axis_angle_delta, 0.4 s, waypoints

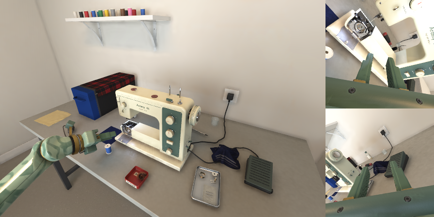R 467 -300 138, 94 34 6, 33 -85 -41, 42. L 579 393 144, 87 -37 -32, -6 -73 68, 27. Base. Head 19 29. Camera 189 29 551, 83 28 -49, 32 -95 0

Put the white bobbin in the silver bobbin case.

right position: 6.5 7.8 -0.4; rotation: 0.56 0.59 -0.58 14.6; gripper: 0.9
left position: -4.1 -2.5 0.8; rotation: 0.74 -0.45 -0.50 30.2
